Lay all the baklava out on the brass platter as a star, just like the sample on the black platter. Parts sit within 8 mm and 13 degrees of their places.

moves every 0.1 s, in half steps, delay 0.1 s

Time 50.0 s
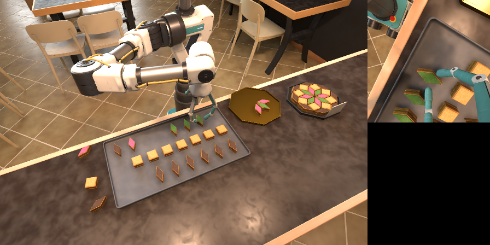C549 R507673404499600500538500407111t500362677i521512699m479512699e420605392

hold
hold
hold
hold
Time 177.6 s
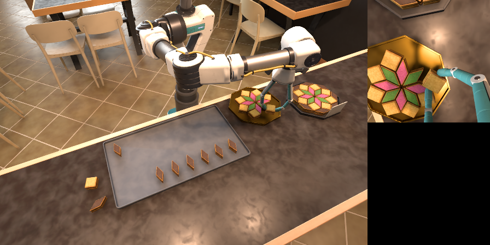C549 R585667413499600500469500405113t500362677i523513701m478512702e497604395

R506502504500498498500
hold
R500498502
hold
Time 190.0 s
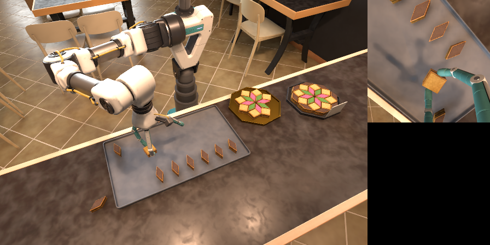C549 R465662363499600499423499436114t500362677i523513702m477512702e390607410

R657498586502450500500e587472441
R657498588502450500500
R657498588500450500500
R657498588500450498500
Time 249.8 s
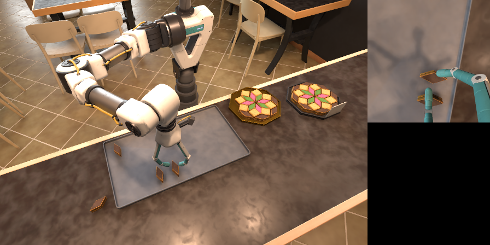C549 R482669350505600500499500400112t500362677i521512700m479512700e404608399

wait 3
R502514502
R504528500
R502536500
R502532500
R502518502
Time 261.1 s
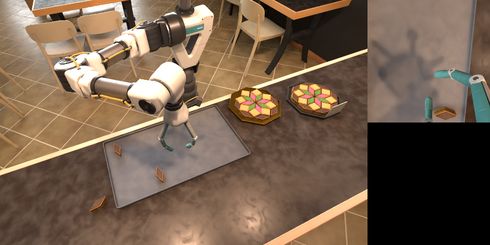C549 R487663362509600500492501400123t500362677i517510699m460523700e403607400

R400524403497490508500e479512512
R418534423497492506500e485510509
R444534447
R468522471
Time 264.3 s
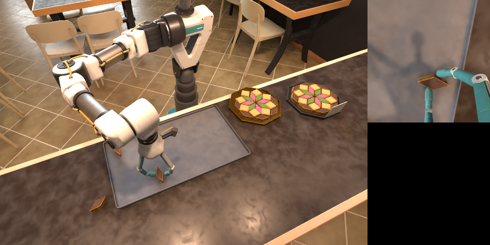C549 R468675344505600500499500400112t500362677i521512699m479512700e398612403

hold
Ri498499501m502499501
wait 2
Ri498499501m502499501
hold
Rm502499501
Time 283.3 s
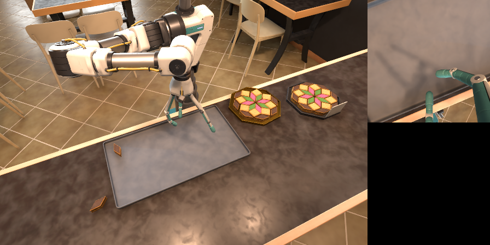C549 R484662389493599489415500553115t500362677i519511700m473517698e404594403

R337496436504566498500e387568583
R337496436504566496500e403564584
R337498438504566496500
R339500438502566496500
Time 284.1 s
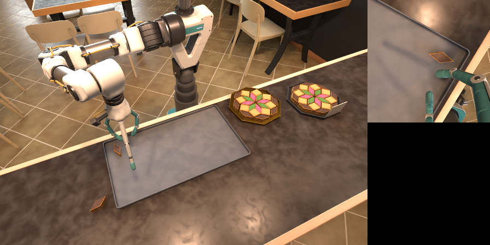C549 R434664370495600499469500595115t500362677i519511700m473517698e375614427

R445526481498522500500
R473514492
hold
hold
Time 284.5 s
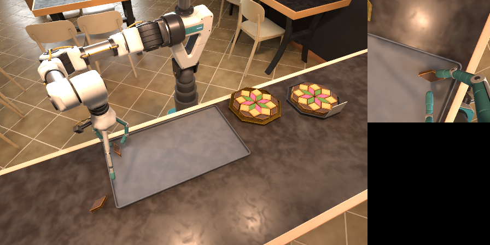C549 R425668367495600499482500598115t500362677i519511700m473517698e371618432

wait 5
R504496502
hold
hold
hold
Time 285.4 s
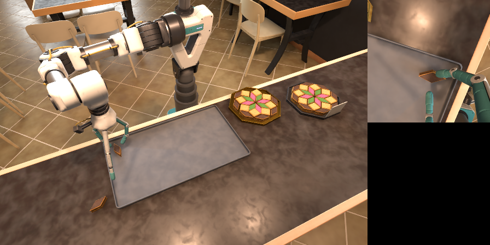C549 R425668366495600499482500598115t500362677i519511700m473517698e371618432

hold
Ri502501500m501498501
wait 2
Rm501499501
Rm501499501
hold
Rm502499500
Rm503498500
hold
Rm502499500
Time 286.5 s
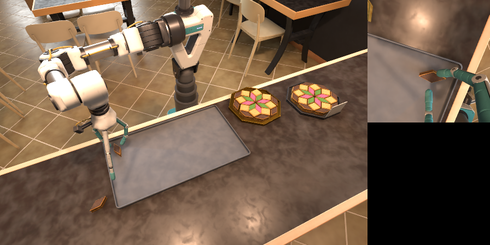C549 R425668366495600499482500598114t500362677i521512700m476514699e371618432

hold
hold
R500516502
R500532500502498500500
R498540500
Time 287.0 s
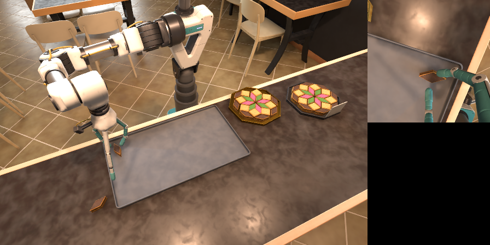C549 R425669366495600499482500598112t500362677i521512700m478513699e371618432

R500534502
R500520502
hold
hold
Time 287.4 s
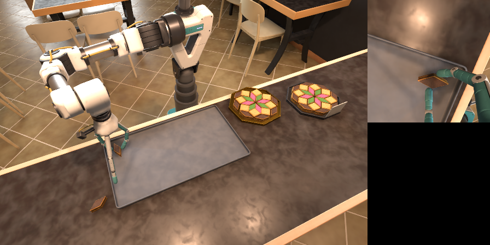C549 R425675366495600500481499598112t500362677i521512700m478513699e371619433

hold
hold
Ri498499501m502499501
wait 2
Ri498499501m502499501
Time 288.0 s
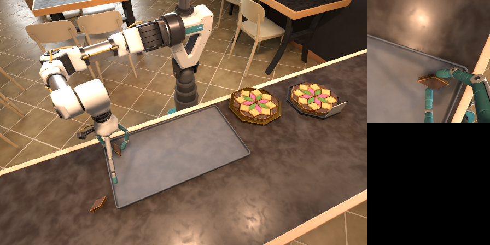C549 R425675366495600500481499598110t500362677i520511701m480512700e371619433

hold
Ri498499501
Ri497498500m502499500
Ri497498499m503498500
Ri496498499
Ri496498499
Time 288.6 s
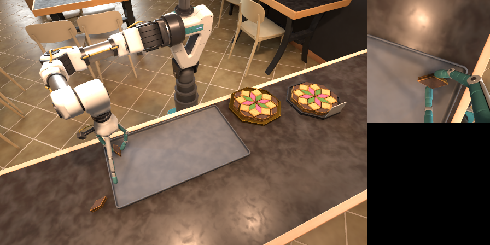C549 R425675366495600500481499598106t500362677i517509701m482510702e371619433

hold
hold
R502474504i497500500m503499500
R504450504
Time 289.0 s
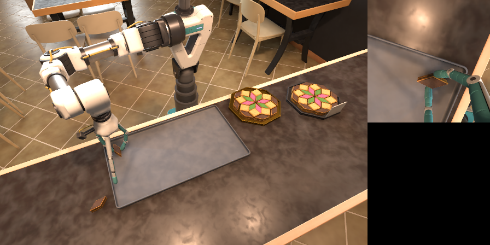C549 R425675366495600500481499598105t500362677i517508701m482510702e371619433

R521434514498496500500m504499499
R542434526500492500500
R573448544500486500500
R597460558500480500500
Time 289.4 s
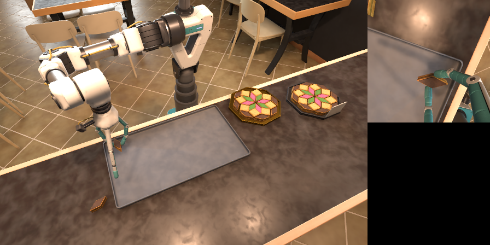C549 R428666368495600499478500598105t500362677i517509702m482509702e372617431

R622476575500476500500
R637486584500472500500
R647494591500470500500
R651498591502468500500e557444441
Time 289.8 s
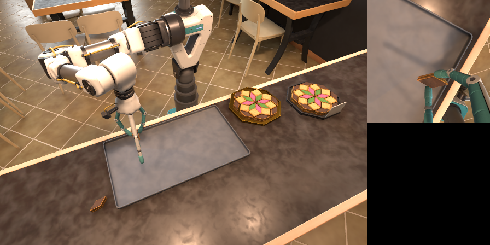C549 R447662378495600498466500594105t500362677i517509702m482509702e376613425

R653498585502468500500e572430432
R656496576502468498500
R661498568500470498500
R663498562500470498500
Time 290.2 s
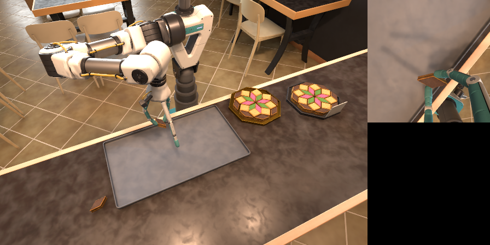C549 R471662391494600497450500587105t500362677i517509702m483509702e387602414

R667498570500468498500e637438423
R666498578500468498500e648442430
R661498592500468498500e655442443
R654498603502468498500e661450453
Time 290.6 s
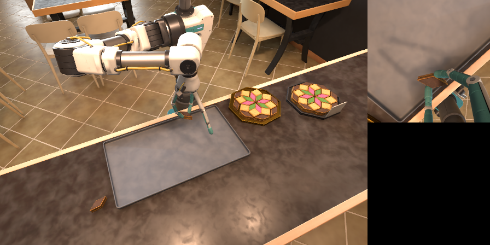C549 R497662401495600496436500577105t500362677i517509702m483509702e409591400

R643498615502468498500e660456465
R634498622502468498500e659464475
R633500618500470498500e662470486
R635500610500470498500e667474498
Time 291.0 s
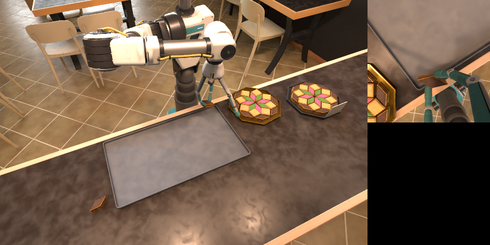C549 R520662418496600496424499564105t500362677i517509702m483509702e437583393

R642498600500468498500e668480508
R646498597500468498500e669486520
R649498593502468498500e668494532
R649500591500468498500
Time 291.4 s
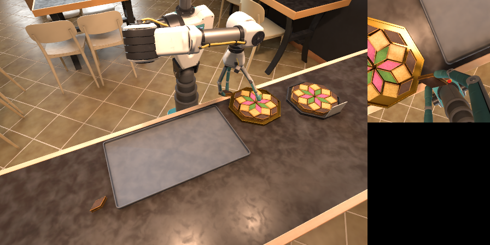C549 R543662433496600495414499551105t500362677i517509702m483509702e465578394

R643508586500470498500
R630516579500472498500
R607526567500478498500
R582530551500484498500
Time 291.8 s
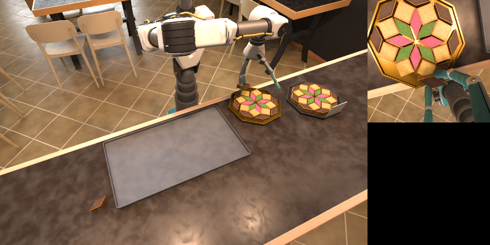C549 R565664446497600495407499536105t500362677i516509702m483509702e491578401

R549524532500490498500
hold
hold
R502500504
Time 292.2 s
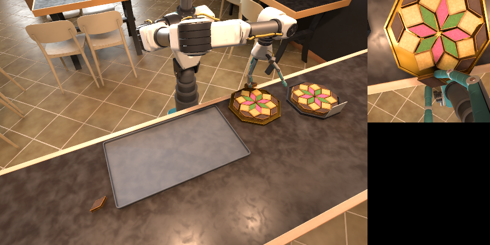C549 R573668451498600495405499530105t500362677i516509702m483509702e502581405

R502498504500500498500
hold
R500500502500498498500
R496502502
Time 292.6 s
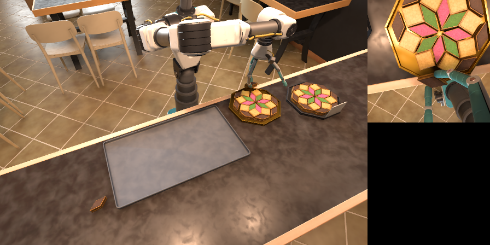C549 R573668451498600495405500530105t500362677i516509702m483509702e502582405

R494510503500496498500
R496520504
R498526504500498500500
R500528504
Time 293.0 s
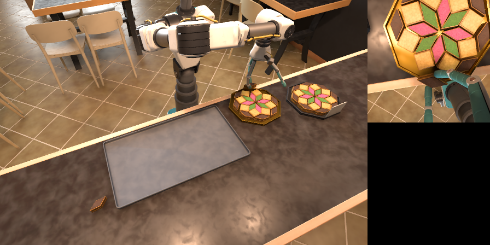C549 R573670451500600495404501529105t500362677i516509702m483509702e501582404

R502524504
R501520506
R501514506
hold
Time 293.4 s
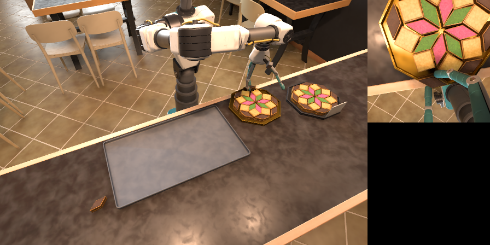C549 R573674451499600495404501529105t500362677i516509702m483509702e502584404

hold
hold
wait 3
R500500502
hold
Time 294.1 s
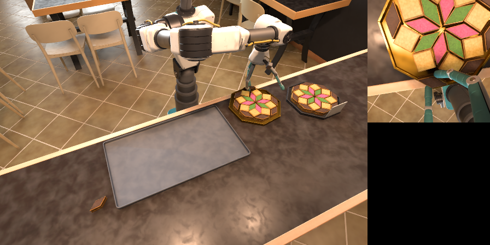C549 R573674451499600495404501528104t500362677i517509702m483509701e503585404

Rm502500500
hold
hold
Ri501502500m498501500
hold
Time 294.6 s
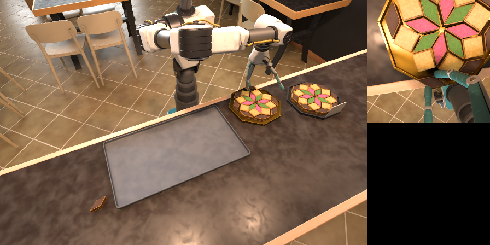C549 R573674451499600495404501529104t500362677i517509702m483509701e502585404

Ri501503500
Rm498502500
Ri501502499
Ri502500499m497502500
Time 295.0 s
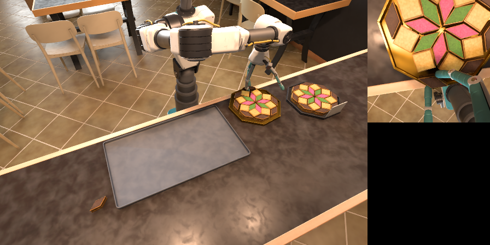C549 R573675451499600495404501529107t500362677i518512702m482509701e502585404

R502500502i503499500m497503501
Ri501498499m496503501
Rm496503501
Ri499500499m495502501
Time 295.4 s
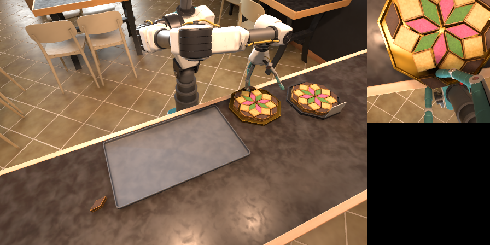C549 R573675451499600495404501529109t500362677i520511701m480511701e502585404

Ri498500499
Rm497501500
hold
Rm499501499
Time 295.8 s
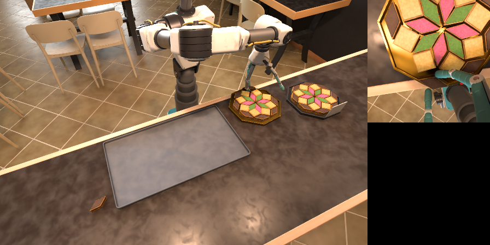C549 R573675451499600495404501528111t500362677i518510700m475513702e502585404

R502496504494500501500m499501499
R501494508484500505500i499500500
R503490508471500510500
R505488508461500511500
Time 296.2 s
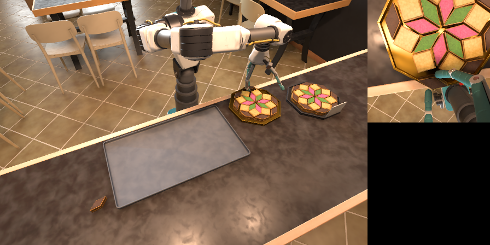C549 R573675451499600493404501528112t500362677i518510699m474514701e504584405

R506488503463500511500
R503492492473500508500
R499496486m499501500
R496498482m499501499
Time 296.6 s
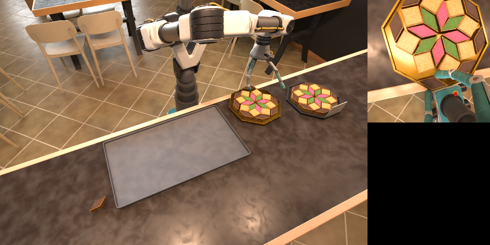C549 R573673450493596475404500528112t500362677i517510699m474514701e512577415

R497498484
R497496490
hold
R498498498
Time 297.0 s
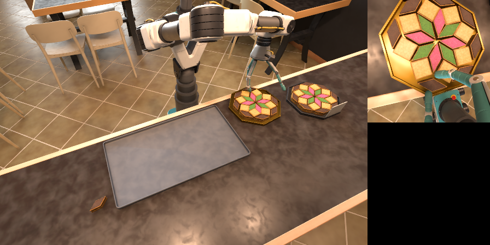C549 R572673447492596472404500528113t500362677i517510699m473515700e511577415

hold
hold
hold
R501474506
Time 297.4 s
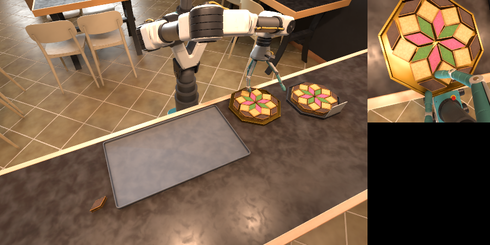C549 R572673447492596472404500528113t500362677i517510699m473515700e511577415

R499452506
R486442495500498498500
R466450475502496498500e446472475
R438464449504492498500
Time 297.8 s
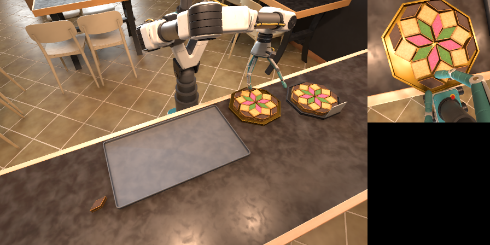C549 R572667447492596472404500528113t500362677i517510699m473515700e509574415

R414474426504488500500
R391484408504484500500
R376492395504482500500
R369496388506482501500
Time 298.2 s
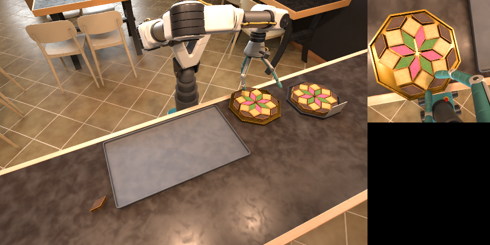C549 R561663437495596474403501523113t500362677i517510699m473515700e494572406

R365498386506482501500
R365500386506482501500e304536449
R367500386506482501500e302540467
R367498388504482500500
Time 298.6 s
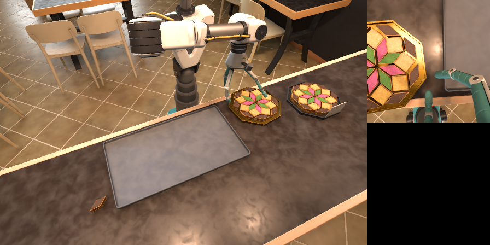C549 R540663419498597477401501513113t500362677i517510699m473515700e464576395

R369498388504482502500
R367498386504482502500
R367500386506482503500e321562527
R367498386506482503500
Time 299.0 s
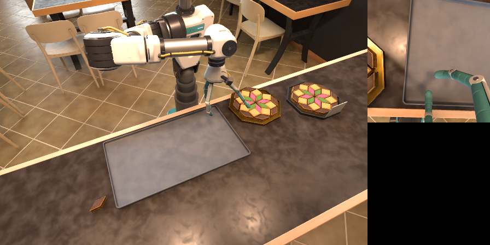C549 R519663401501598480400501502113t500362677i517510699m473515700e433584394

R367498386506482503500
R369498387504482502500
R369500387504482502500
R367498386504482502500e397552555
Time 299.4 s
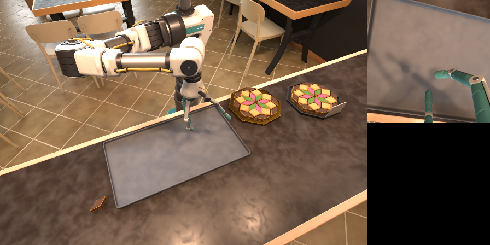C549 R498663383502599484400501493113t500362677i517510699m473515700e408594400

R367498386504480502500e411544555
R367498386506480503500
R367498386504480502500
R367498384504482502500
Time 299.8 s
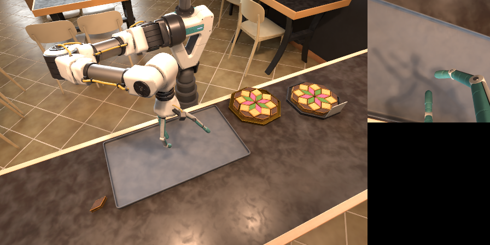C549 R477663365503599487402501482113t500362677i517510699m473515700e393601409

R367498384504482502500
R367498384504482502500
R367498386504482502500e496508504
R369498387504482502500e506498495
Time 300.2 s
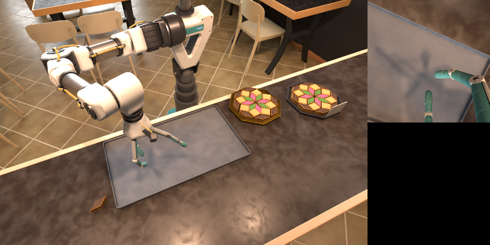C549 R455663347504599491404501472113t500362677i517510699m473515700e387606413

R369498388504482504500
R377508393504482504500
R388520402502482504500
R408534420502486504500
